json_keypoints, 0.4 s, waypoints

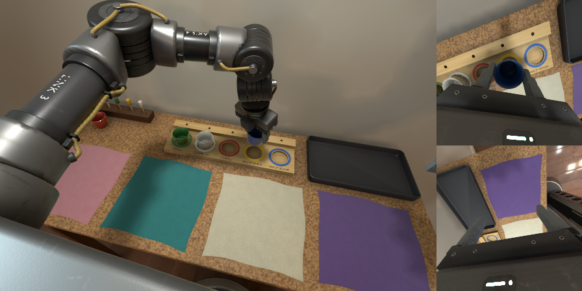R 400 -330 1093, 0 0 -100, -100 -1 0, 110. L 579 26 961, 22 -12 -97, -49 -87 0, 57. Base. Head 16 51. Camera 124 20 1443, 61 17 -78, 27 -96 0
{"right": {"points": [399.8, -329.8, 1212.6, 465.2, -329.9, 1092.8, 335.2, -330.9, 1092.4]}, "left": {"points": [552.0, 40.7, 1077.5, 560.0, -7.4, 961.3, 597.9, 59.3, 961.7]}, "base": [0.0, 0.0, 0.000], "head": [0.275, 0.889]}

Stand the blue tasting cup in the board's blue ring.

{"right": {"points": [399.6, -329.5, 1213.1, 465.0, -329.6, 1093.3, 335.0, -330.6, 1092.8]}, "left": {"points": [553.9, -38.1, 1073.3, 561.3, -85.1, 957.2, 600.2, -23.4, 957.6]}}
